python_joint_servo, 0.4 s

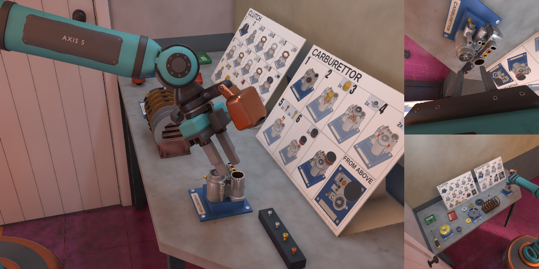R joints 9 -1 106 -27 49 49, 720 -186 123, 39 -41 -83, 71 70 -1, 38. Camera 527 -830 581, 18 85 -50, 98 -21 0
arm.servo_j([0.165, -0.012, 1.857, -0.466, 0.852, 0.851])
arm.gripper.move(0.038)

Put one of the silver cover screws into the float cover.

arm.servo_j([0.258, 0.144, 1.647, -0.155, 1.101, 0.518])
